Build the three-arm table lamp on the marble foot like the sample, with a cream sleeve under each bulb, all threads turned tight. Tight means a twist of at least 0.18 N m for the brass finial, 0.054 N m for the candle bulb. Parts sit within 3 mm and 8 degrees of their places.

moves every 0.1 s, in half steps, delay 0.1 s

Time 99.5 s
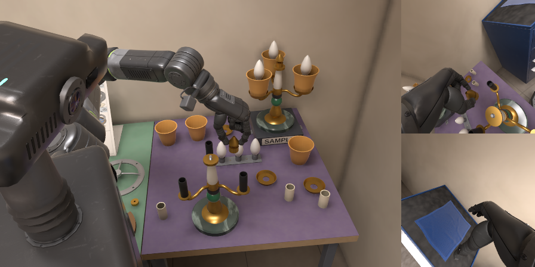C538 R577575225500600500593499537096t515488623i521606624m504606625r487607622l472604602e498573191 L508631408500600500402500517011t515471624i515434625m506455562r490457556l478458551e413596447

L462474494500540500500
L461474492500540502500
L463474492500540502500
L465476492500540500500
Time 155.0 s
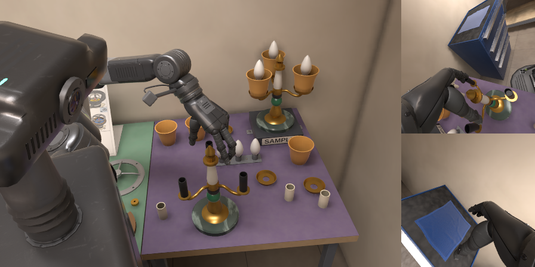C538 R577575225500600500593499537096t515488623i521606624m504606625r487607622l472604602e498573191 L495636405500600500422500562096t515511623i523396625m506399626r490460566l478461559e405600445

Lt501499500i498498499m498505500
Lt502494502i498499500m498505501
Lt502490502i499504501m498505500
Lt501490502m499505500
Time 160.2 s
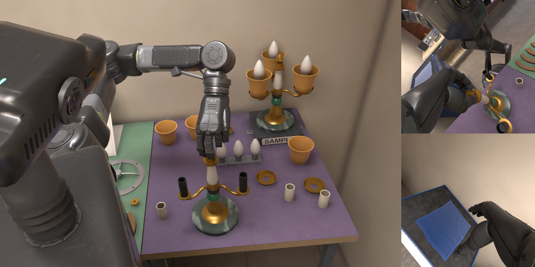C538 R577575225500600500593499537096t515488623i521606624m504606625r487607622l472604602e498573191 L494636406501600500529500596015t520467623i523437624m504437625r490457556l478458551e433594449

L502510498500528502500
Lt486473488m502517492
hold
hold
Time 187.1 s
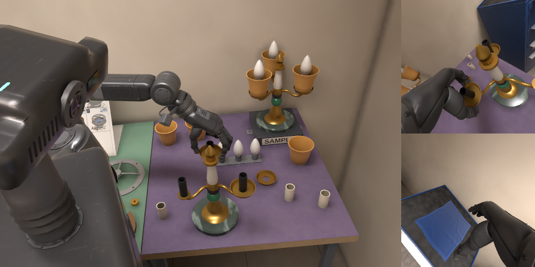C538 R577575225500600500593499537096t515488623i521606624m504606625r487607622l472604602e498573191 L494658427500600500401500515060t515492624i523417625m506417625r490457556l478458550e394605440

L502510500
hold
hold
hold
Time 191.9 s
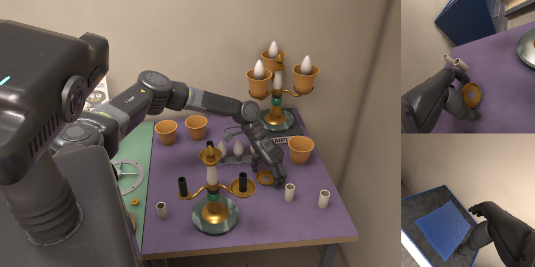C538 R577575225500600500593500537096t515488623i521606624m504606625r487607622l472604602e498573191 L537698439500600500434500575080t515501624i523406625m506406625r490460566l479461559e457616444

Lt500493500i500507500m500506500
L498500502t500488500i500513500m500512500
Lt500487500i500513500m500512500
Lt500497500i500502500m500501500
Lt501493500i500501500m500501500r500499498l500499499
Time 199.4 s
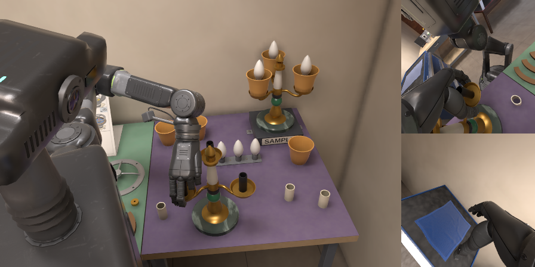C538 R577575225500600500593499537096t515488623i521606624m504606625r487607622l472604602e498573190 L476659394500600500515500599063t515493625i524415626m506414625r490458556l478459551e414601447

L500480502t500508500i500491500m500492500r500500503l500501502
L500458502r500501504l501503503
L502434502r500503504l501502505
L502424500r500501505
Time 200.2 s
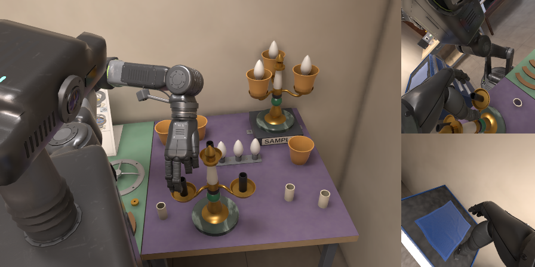C538 R577575225500600500593499537096t515488623i521606624m504606625r487607622l472604602e498573190 L476642394500600500515500599080t515501625i524406625m506406625r490460564l478461558e413599447

Ll500500502
hold
hold
L485508512500496500500t500495500i500505500m500505500
L467518525500492500500t500489500i500511500m500511500
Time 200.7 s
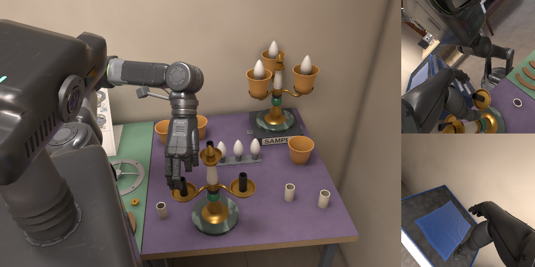C538 R577575225500600500593499537096t515488623i521606624m504606625r487607622l472604602e498573190 L476641394500600500515500599080t515501624i524406625m506406625r490460566l478461560e412599447

L446530538500486500500t500489500i500512500m500512500
L431540547500482500500t500489500i500512500m500512500
L424554550500476500500t500490500i500505500m500505500e384514439
Re500500500 L431566547500474500500t500492500i500505500m500505500e396512439
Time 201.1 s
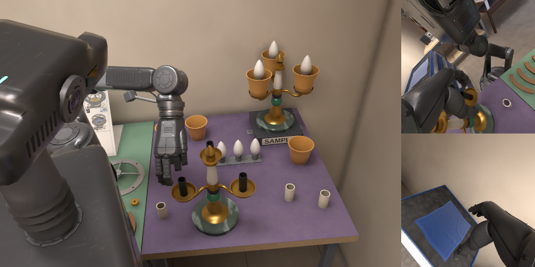C538 R577575225500600500593499537096t515488623i521606624m504606625r487607622l472604602e498573191 L464648401500600500504500600052t515487625i524421626m506421626r490460566l478461560e391601438

L452584535500474500500t500498500i500504500m500504500e429504450
Re500498500 L476596522500476500500i500501500m500501500e461498472
L493600509502480502500t501495499i500503499m500503499r500500499l501500499
L500592504502484500500t500498500i500501500m500501500r500499500l501500500
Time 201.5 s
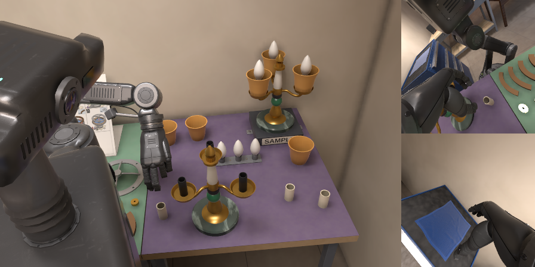C538 R576575225501600500593499537096t515488623i521606624m504606625r487607622l472604602e498573191 L455666407500600499486501599044t515483625i524424625m506424625r490460566l478461560e382602432

L502572502500490500500t500498500i500502500m500502500
L500548502t500501500i500500501m501500500r500500501
L500524500
Lm500499500
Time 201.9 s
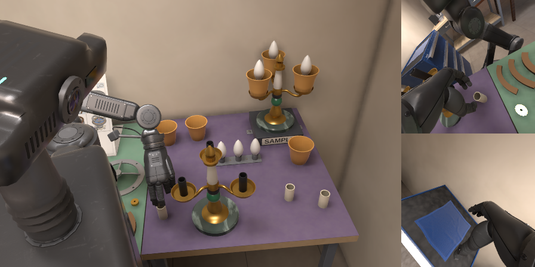C538 R577575225500600500593499537096t515488623i521606624m504606625r487607622l472604602e498573191 L455679408500600500480500598040t515481624i524426626m506426625r490460566l479461560e384601434

hold
Li500500499
hold
L502508502
L502524500
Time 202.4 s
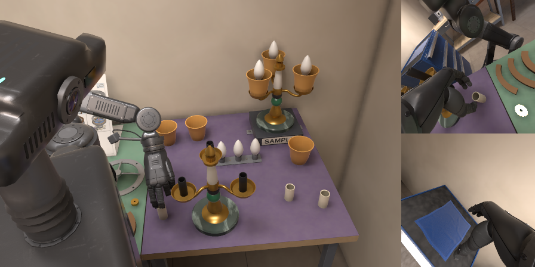C538 R577575225500600500593499537096t515488623i521606624m504606625r487607622l472604602e498573191 L455680407500600500480500598041t515481624i524426625m506425625r490460566l479461560e385601434

L502538500
L502546500
L502542502
L502530502
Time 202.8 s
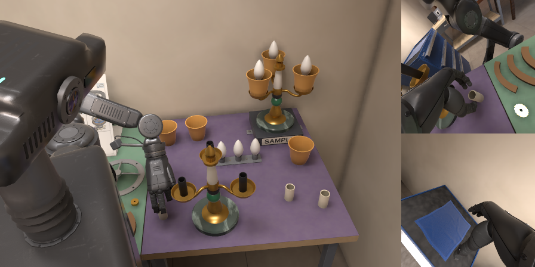C538 R577575225500600500593499537096t515488623i521606624m504606625r487607622l472604602e498573191 L455688407500600500480500598041t515481624i524425625m506425625r490460566l479461560e389601437

L500516500
L502506500
hold
hold
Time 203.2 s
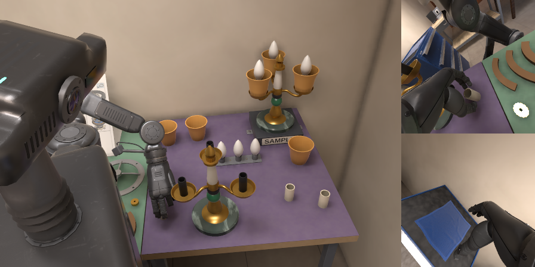C538 R577575225501600500593499537096t515488623i521606624m504606625r487607622l472604602e498573191 L455691407500600500480500598041t515481624i524425625m506425625r490460566l479461560e390601438

hold
Lt500495500i500505500m500505500
Lt500489500i500510500m500511500
Lt500489500i500511500m500512500
Lt500498500i500502500m500501500
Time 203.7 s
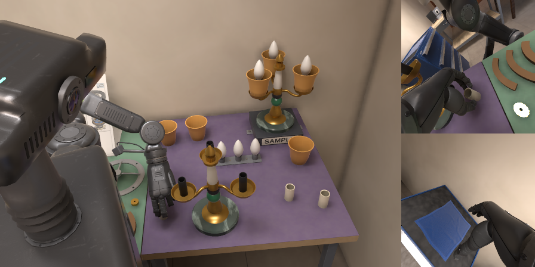C538 R577575225500600500593499537096t515488623i521606624m504606625r487607622l472604602e498573191 L455691407500600500480500598023t515472624i524434625m506434625r490460566l479461560e390601438

Lt500496499i499501500m500502499r500500498l500500499
Lt500494498i499501499r500500497l500500497
Lt500493499i500503500m500504499r500500497
Lt500495499i500503499r500500497l501500497
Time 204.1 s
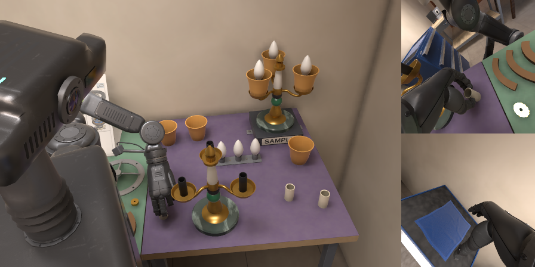C538 R577575225500600500593499537096t515488623i521606624m504606625r487607622l472604602e498573191 L455691407500600500480500598021t515471624i523434625m506434625r490460564l479461557e390601438

L500488502r500500497
L500470502t501495499i499504499m500504499r500500497l501499498e475500487
L494446501500502500500r500500497l500500498e460500476
L482426502500504500500e446500462
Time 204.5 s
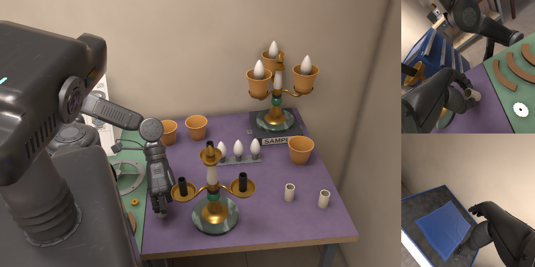C538 R577575225500600500593499537096t515488623i521606624m504606625r487607622l472604602e498573191 L455685407500600500481500598021t515471624i523435625m506435625r490460560l479460555e386601435

L468412501500508500500t500494499i500502500r500499498l500499498e437498453
L456406499500512500500
L460404494500514502500
L479400486500516502500i500503499r499499499l500499499
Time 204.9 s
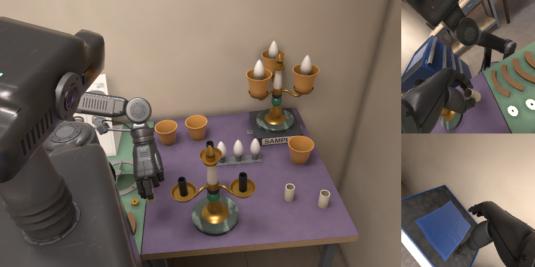C538 R577575225500600500593499537096t515488623i521606624m504606625r487607622l472604602e498573190 L447667407501600500488500599021t515471624i524435625m506435625r491459558l479460553e374601425

L507400475500516502500
L532404467500516502500e531512531
L546408461500516502500
L551408459500516502500
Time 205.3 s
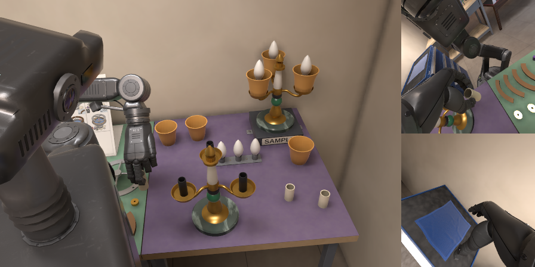C538 R577575225500600500593499537096t515488623i521606624m504606625r487607622l472604602e498572190 L451647401500600501499499600021t515471624i524435625m506435625r490458558l479459552e379602429

L558414462498514500500
L570426467498514500500
L585448477498516500500
L596478490498516502500
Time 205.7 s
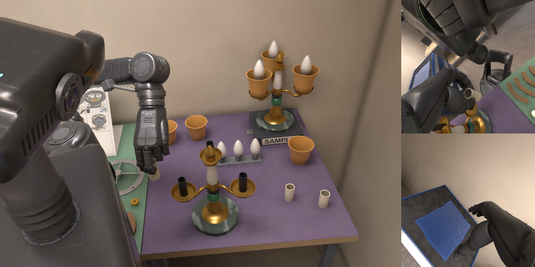C538 R577575225501600500593499537096t515488623i521606624m504606625r487607622l472604602e498573190 L464632394500600501509499600021t515471624i524435625m506435625r490458558l479459552e400599443

L584504501498510502500
L554520504500506500500
L524520503
L506512503
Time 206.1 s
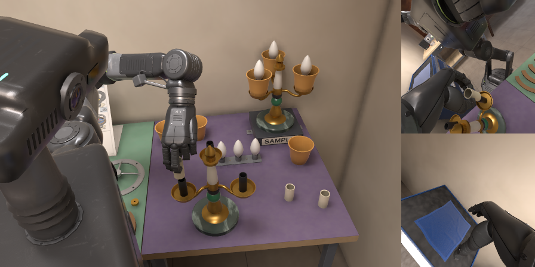C538 R577575225500600500593500537096t515488623i521606624m504606625r487607622l472604602e498573190 L476635394499600501515500599021t515471624i524435625m506435625r490458558l479459552e414598447

hold
hold
hold
L502504502496500498500
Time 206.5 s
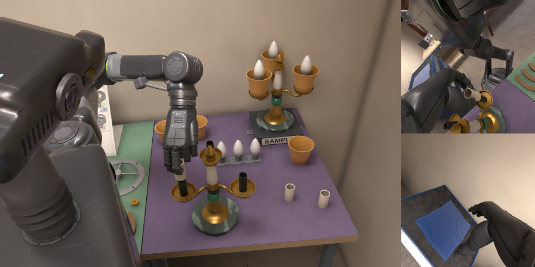C538 R577575225500600500593499537096t515488623i521606624m504606625r487607622l472604602e498573190 L476635394500600501515499599021t515471624i524435625m506435625r490458558l479459552e414598447

L500508504494500495500
L500510504
L500512502498500498500
L500514502
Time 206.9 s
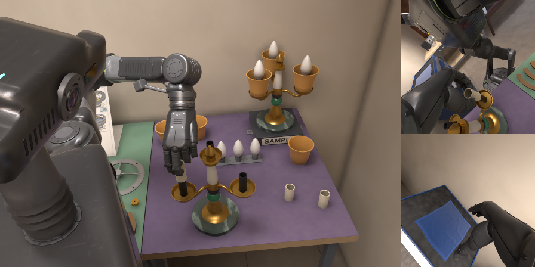C538 R577575225500600500593499537096t515488623i521606624m504606625r487607622l472604602e498573190 L476637394502600498515502599021t515471624i524435625m506435625r490458558l479459552e412599447

L500518502
L502532502
L502546500
L502546502
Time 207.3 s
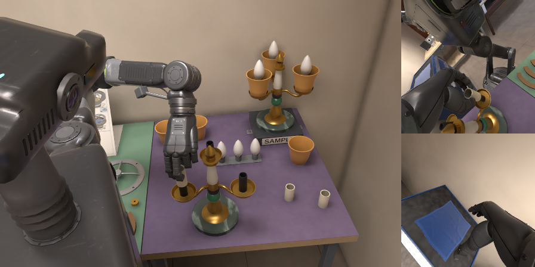C538 R577575225500600500593499537096t515488623i521606624m504606625r487607622l472604602e498573190 L476644394502600498515502599021t515471624i524435625m506435625r490458558l479459552e411599447

L500540502
L500528502
L500518502
hold
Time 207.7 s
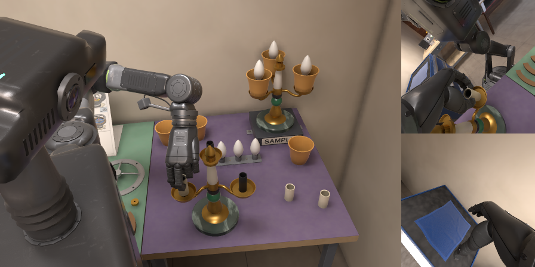C538 R577575225500600500593499537096t515488623i521606624m504606625r487607622l472604602e498573190 L476650394502600498515502599021t515471624i524436625m506435625r490458558l479459552e411600447

Lt502493498r500499499
hold
hold
L502500502t500497500i499501500m500502500
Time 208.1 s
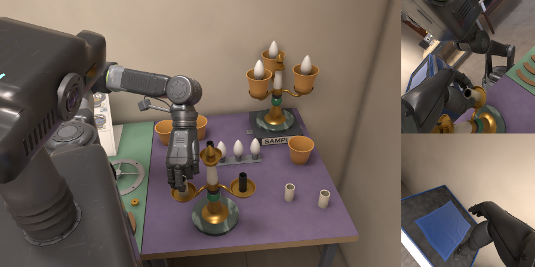C538 R577575225500600500593499537096t515488623i521606624m504606625r487607622l472604602e498573190 L476650394503600498515502599020t516471624i524435625m506435625r490458557l479459552e411600447

Lt499500500i500501500m500501500
L500502502t499501500i500499500m500499500r500501500
Lt500502500i500499500m500498500
Lt500502500i500497500m500497500
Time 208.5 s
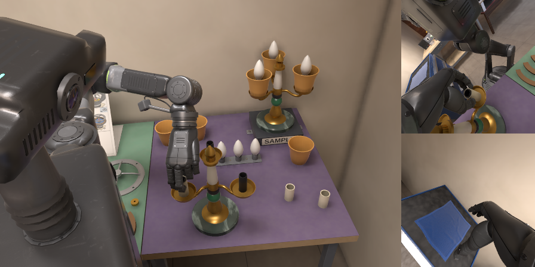C538 R577575225500600500593499537096t515488623i521606624m504606625r487607622l472604602e498573190 L476651394503600498515502599024t515473624i524434625m506433626r490459557l479459552e411600447

L502496502t500503500i500497500m500497500
L502476502t500508500i500492500m500493500r500500503l500501502
L506452501r500501504l501503503
L522428498l500502505
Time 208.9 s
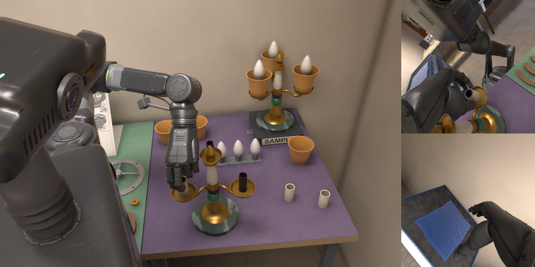C538 R577575225500600500593499537096t515488623i521606624m504606625r487607622l472604602e498573190 L476646394503600498515502599037t515479624i524427625m506427626r490459560l479460554e411600447

L545414497500498500500
L565412495500496502500r500500502l500500503
L577418496500494502500r500500502
L590436506500494502500r500500502l501500502e592476506
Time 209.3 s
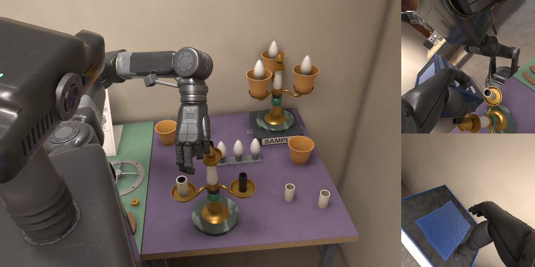C538 R577575225500600500593499537096t515488623i521606624m504606625r487607622l472604602e498573190 L487629393502600498512502599040t515481624i524426625m506426626r490460563l478461558e425597449

L599458517500494500500r500500502e593478500
L603490533500494500500r500500502e583488497
L600518547502494500500r500500502e573498494
L595540554502494500500e563506493
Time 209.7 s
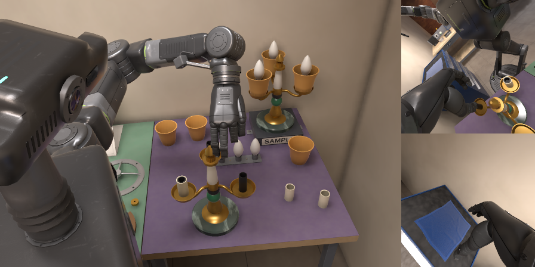C538 R577575225500600500593499537096t515488623i521606624m504606625r487607622l472604602e498573190 L507625399501600498508502600041t515481624i524426625m506426626r490460565l479461559e442594449

L589552556502496500500e561512490
L585560553500496500500e562518489
L583566549500494500500e560520486
L578574543502494498500
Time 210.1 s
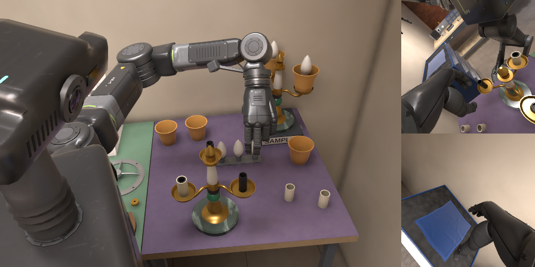C538 R577575225500600500593500537096t515488623i521606624m504606625r487607622l472604602e498573190 L525637409500600498504502600041t515481624i524426625m506426626r490460566l479461559e455597446

L574580538502496498500
L569588532502496500500
L565594527502494500500
L562596523502494498500e558536470
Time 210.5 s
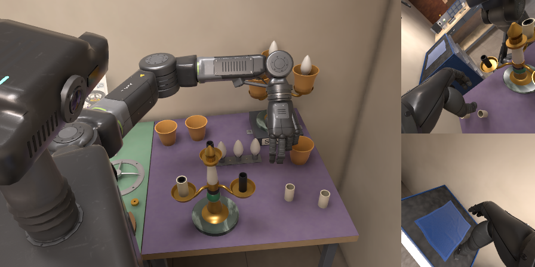C538 R577575225500600500593500537096t515488623i521606624m504606625r487607622l472604602e498573190 L540654415500600499501501600041t515481624i524426625m506426626r490460566l479461559e468604441

L558596520502496498500e560536464
L552594518502496498500e561540460
L545590515502496500500e555540456
L527572511
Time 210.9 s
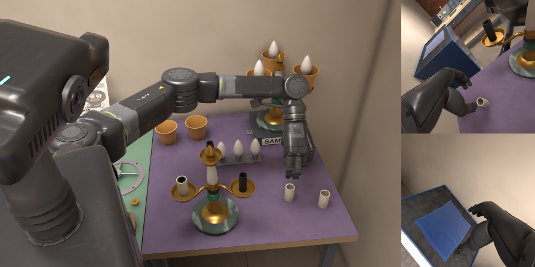C538 R577575225500600500593500537096t515488623i521606624m504606625r487607622l472604602e498573190 L551672418499600500498500600041t515481624i524426625m506426626r490460566l479461559e480612433

L511550507
L500526504
hold
L496500502500500498500
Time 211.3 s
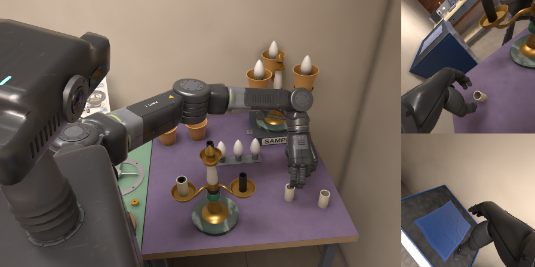C538 R577575225500600500593500537096t515488623i521606624m504606625r487607622l472604602e498573190 L553679419499600500498500600041t515481624i524426625m506426626r490460566l479461559e483615430

L498498502
hold
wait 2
L496498500
hold
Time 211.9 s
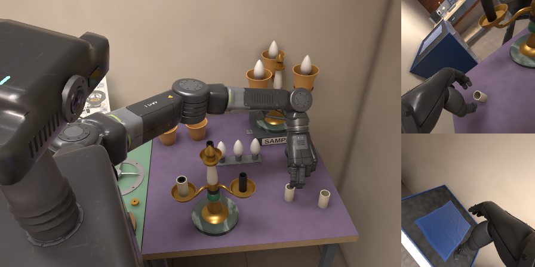C538 R577575225500600500593500537096t515488623i521606624m504606625r487607622l472604602e498573190 L553679419500600500497500600041t515481624i524426625m506426626r490460566l479461559e483615430

L496498502
hold
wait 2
L494514501
L492530499
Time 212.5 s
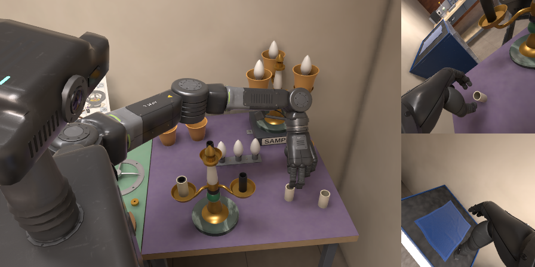C538 R577575225500600500593500537096t515488623i521606624m504606625r487607622l472604602e498573190 L552680419500600500497500600041t515481624i524426625m506426626r490460566l479461559e482616431

L492546501
L496546502
L496538502
L498522500
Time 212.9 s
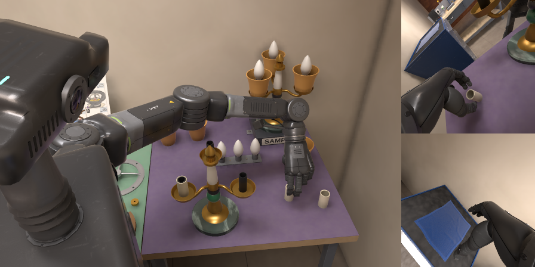C538 R577575225500600500593500537096t515488623i521606624m504606625r487607622l472604602e498573190 L551689419500600500497500600041t515481624i524426625m506426626r490460566l479461559e483620429

L498510500
hold
hold
Lt500497500i500503500m500504499
Lt500491500i500508500m500509499
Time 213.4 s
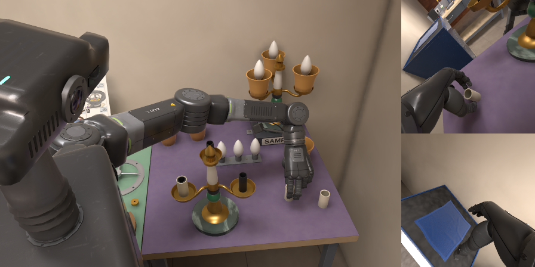C538 R577575225500600500593500537096t515488623i521606624m504606625r487607622l472604602e498573190 L551691419500600500497500600039t515481624i524426625m506426626r490460566l479461559e483621428

Lt500488500i500512500m500513500
Lt500494500i500506500m500504500
Lt500496499i499502499m500502499r500500499l500500499
Lt501494498i499501499m500502498r500500497l500500497
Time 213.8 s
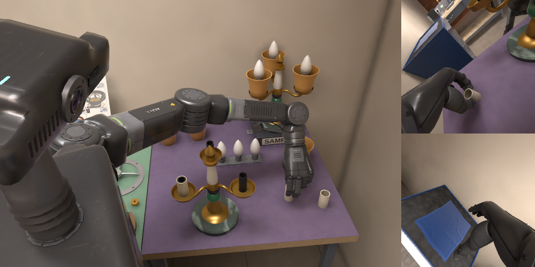C538 R577575225500600500593500537096t515488623i521606624m504606625r487607622l472604602e498573190 L551691419500600500497500600023t515472625i524435625m506434625r490460565l479461559e483621428

Ll501500497
Lt500494499i500503500m500504499r500500497
L498496502r500500497l501499498
L498478502l500500498
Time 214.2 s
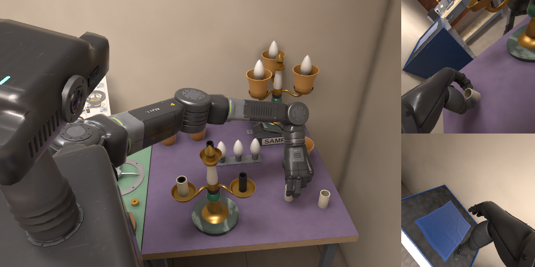C538 R577575225500600500593500537096t515488623i521606624m504606625r487607622l472604602e498573190 L551690419500600500497500600021t515471624i524435625m506435625r490460562l479461556e483621428

L494454503r500500497l500500498
L477432506500496500500e464460538
L457418507500492500500r500499498l500499498e434450555
L436410511500488500500
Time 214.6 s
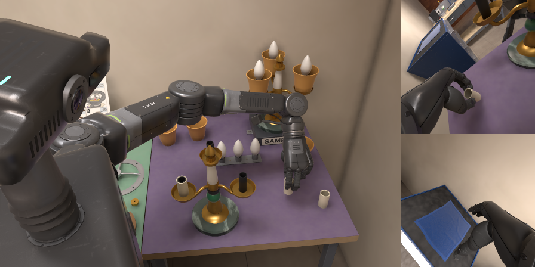C538 R578575225500600500593500537096t515488623i521606624m504606625r487607622l472604602e498573190 L548679419500600501495499600021t515471624i524436625m507435625r490460559l479461553e476614435

L422412512498486500500
L418412513498486500500r499499499l500499499
L420414514498486500500
L420414512500486502500
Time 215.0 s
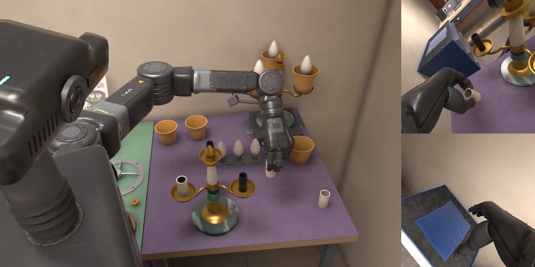C538 R577575225500600500593500537096t515488623i521606624m504606625r487607622l472604602e498573191 L532661422501600500485500599021t515471624i524436625m507435625r490458558l478459552e456607446

L422414512500484502500e409462522
L422416512500486502500
L420416514498486500500
L420418514498486500500
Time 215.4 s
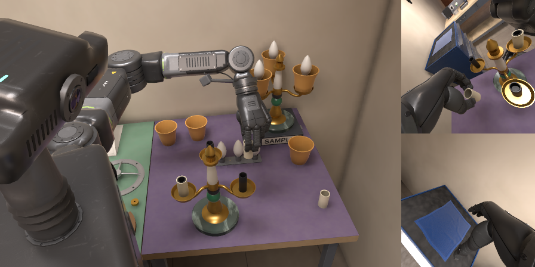C538 R577575225500600500593500537096t515488623i521606624m504606625r487607622l472604602e498573190 L516644424500600500475500597021t515471624i524436625m507435625r490458557l478459552e438600449

L418422513498486502500
L412444515500486502500
L410470514500486500500
L430500511500490500500
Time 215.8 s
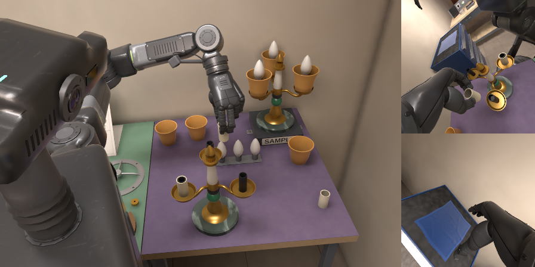C538 R577575225500600500593500537096t515488623i521606624m504606625r487607622l472604602e498573190 L499633427501600500465500594021t515471624i524436625m507435625r490458557l478459552e419598448

L459516506
L485518504
L498510504500500502500
L504502502
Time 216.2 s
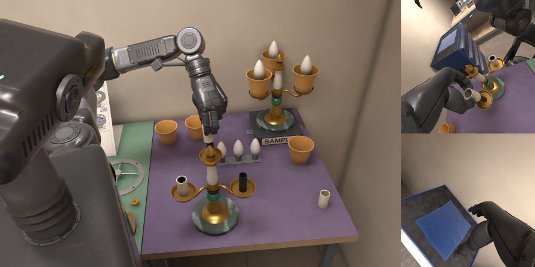C538 R577575225500600500593499537096t515488623i521606624m504606625r487607622l472604602e498573190 L493635428501600500464500593021t515471624i524436625m507435625r490458557l478459552e413599447

hold
hold
hold
hold
L502500500
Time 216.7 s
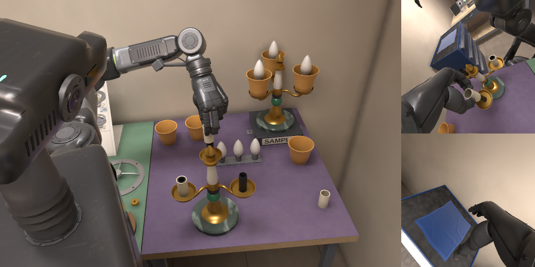C538 R577575225500600500593499537096t515488623i521606624m504606625r487607622l472604602e498573190 L494635428500600500463500593021t515471624i524436625m507435625r490458557l478459552e413599447

hold
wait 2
L502506500498500502500
L502512498
L502514500
